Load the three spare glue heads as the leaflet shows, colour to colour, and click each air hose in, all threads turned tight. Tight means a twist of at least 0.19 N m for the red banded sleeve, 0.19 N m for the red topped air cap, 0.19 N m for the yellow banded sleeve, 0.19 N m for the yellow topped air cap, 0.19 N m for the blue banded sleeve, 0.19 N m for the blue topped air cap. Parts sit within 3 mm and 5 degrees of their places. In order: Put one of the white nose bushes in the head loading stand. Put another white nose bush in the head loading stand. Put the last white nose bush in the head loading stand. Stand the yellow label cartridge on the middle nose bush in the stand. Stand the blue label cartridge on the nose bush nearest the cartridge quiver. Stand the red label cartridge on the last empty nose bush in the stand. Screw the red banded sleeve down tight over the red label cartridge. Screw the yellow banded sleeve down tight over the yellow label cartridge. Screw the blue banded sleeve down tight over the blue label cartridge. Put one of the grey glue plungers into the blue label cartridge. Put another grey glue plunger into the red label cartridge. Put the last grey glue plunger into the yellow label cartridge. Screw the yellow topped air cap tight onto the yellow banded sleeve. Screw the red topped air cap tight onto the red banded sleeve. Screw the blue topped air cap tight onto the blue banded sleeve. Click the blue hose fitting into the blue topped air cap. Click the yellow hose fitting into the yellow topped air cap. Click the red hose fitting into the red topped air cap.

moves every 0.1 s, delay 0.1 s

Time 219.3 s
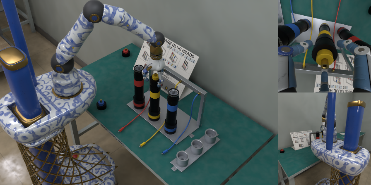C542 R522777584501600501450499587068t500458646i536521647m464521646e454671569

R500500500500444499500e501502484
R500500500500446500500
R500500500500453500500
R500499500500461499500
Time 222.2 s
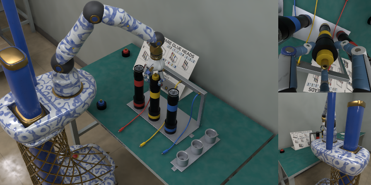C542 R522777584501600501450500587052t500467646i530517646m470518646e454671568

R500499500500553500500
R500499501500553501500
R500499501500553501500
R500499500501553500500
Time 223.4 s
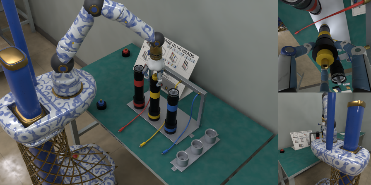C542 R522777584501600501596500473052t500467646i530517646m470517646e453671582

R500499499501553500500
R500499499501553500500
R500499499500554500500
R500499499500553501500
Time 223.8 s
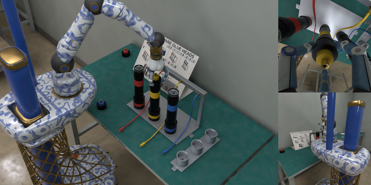C542 R522777584501600502549501413052t500467646i530517646m470517646e452671587

R500499499501553501500
R500498499501554500500
R500498499500553500500
R500498499500553501500
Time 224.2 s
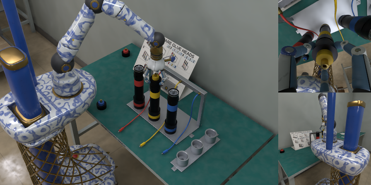C542 R522777584501600502473502404052t500467646i530517646m470517646e452672592

R500498499500553501500e499503510
R499498499500553500500
R499498499500553500500
R499498499501552500500t500525490i466484482
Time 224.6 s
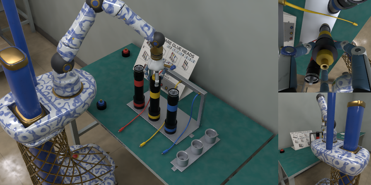C542 R522777584501600501412501452052t500467646i530517646m470517646e452674597

R499498499501547500500
R499498499500539501500i464486482e501509519
R499500500500495500500i462491482m528475483e500499498
Ri461496483m525470483e499494489
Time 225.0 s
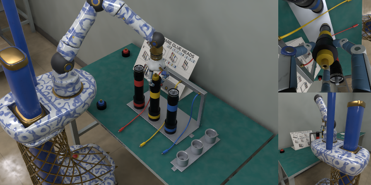C542 R522777584501600501401501517052t500467646i532509646m474525646e453677604

hold
R500499503i467493484m531473482
hold
Ri466494484m531473482
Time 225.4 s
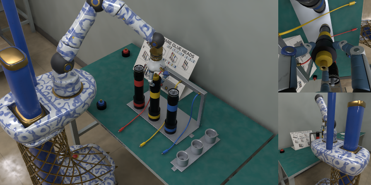C542 R522777583501600502400501501052t500467646i528513645m468521646e453676601

R499499503500502500500
R499499504500505500500
R500499504500506500500i466495484m530471482
R500499504500506500500
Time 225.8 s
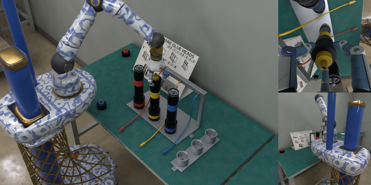C542 R522777583502600502400502504052t500467646i528513645m469521646e452676601

R500500501500500500500i465497484m529469481
hold
hold
Ri465498484m529468481
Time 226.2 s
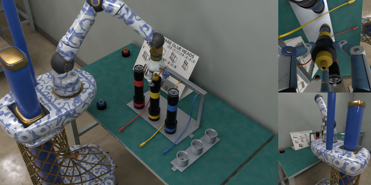C542 R522777583502600502400502505052t500467645i528513645m469521646e453676601

hold
Rt500520492i470494487m525472485
R500499502t500509497i487499496m512489496
R500498502t500499500i501500500m500500501
Rt500499500i501501500m499500500
R499497501t500498500i501501500m498500500
R499495501t500498500i500502500
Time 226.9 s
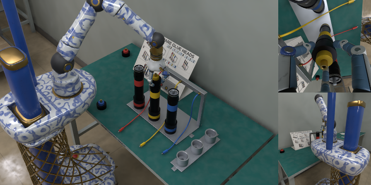C542 R522777583502600502400502506056t500465646i531514646m467523647e452676601

R500491500t500496500i502503500m496502500
R500484501500499500500t500489500i510509500m491503500
R499478502500498500500t500484501i516512500m487505500
R495475508500494500500t500486501m489504500
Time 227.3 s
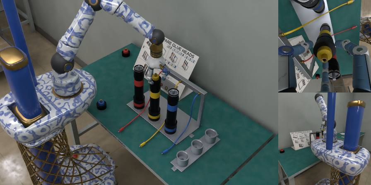C542 R522772584502600502400502505070t500457646i536519646m461524647e451674601

R491474514500489500500i508505500m494502500
R485478524499482500500i503502500
R479485533499476500500
R475492539499472501500
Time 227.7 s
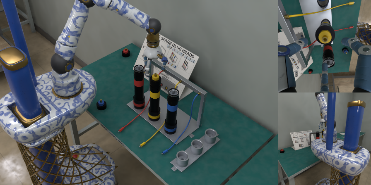C542 R518763589502600501401502489091t500447647i546527646m454527647e442669599

R474497541500469501500
R473501543500468500500
R473503543500468500500
R473505542500468500500
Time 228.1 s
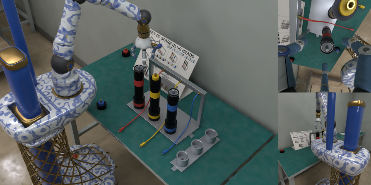C542 R507761607502600501415502447091t500446647i547527646m454527647e432664597

R473508542500468501500
R473510543500469501500
R473512543500469500500
R472514542500469500500
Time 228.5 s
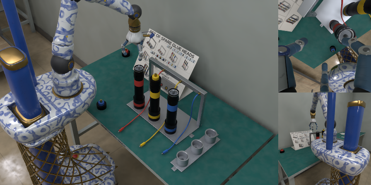C542 R493765627501600501454501411091t500446647i547527646m454527647e427663598

R472515541500469500500
R473516541500469500500
R474518541500470500500
R474521541500470500500
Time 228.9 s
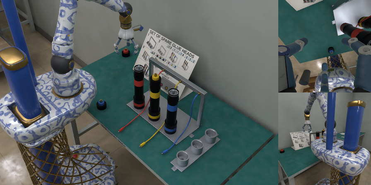C542 R481772645501600500498500400091t500446647i547527646m454527647e425664603

R473523541500470501500
R473524540501470501500
R474525538501472500500
R476524535501474500500
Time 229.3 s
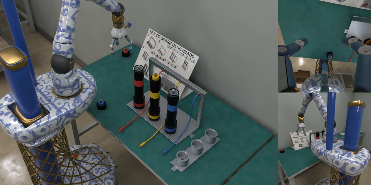C542 R469782662501600500541500409091t500446647i547527646m454527647e425669612

R480522530501478500500
R486517521501484500500
R491511514501490500500
R495505507500495501500
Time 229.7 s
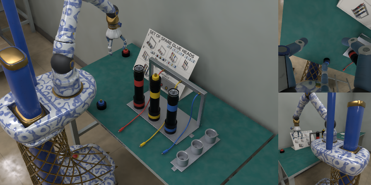C542 R461790672501600500565499424091t500446647i547527646m454527647e425674621

hold
hold
hold
B504499500
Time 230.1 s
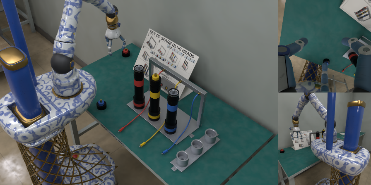C542 R460791674500600500568500427091t500446647i547527646m454527647e425676622

B511498500
B521496500
B528495500
B535494500
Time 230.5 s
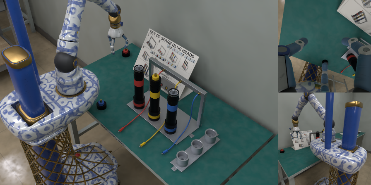C542 R465791677500600500568500427091t500446647i547527646m454527647e429675625

B537494499
B539493500
B536493500
B533494500
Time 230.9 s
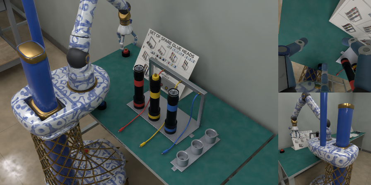C542 R477791685500600500568500427091t500446647i547527646m454527647e442675633

B526496499
B517497500
hold
hold
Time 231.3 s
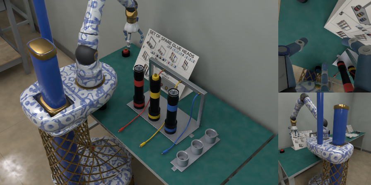C542 R487791691500600500568500427091t500446647i547527646m454527647e452675639

hold
hold
hold
hold
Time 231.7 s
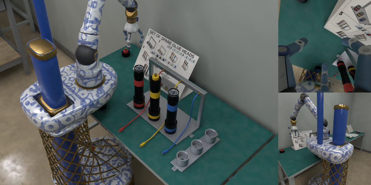C542 R487791691500600500568500427091t500446647i547527646m454527647e452675639

R498502504500497500500
R497506509500493500500
R494511517500487500500
R491516524500482500500
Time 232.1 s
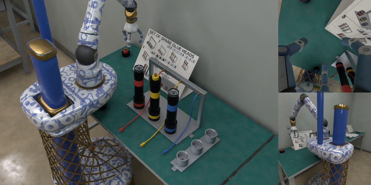C542 R486793694500600500573500432091t500446647i547527646m454527647e453677641

R489521531500476500500
R488525536500472500500
R489528538501470500500
R489529538501470500500
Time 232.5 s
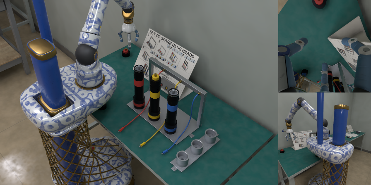C542 R480802708500600499593499463091t500446647i547527646m454527647e454686650

R490530538501470500500
R490530537501470501500
R491531537501469501500
R493531536501470500500
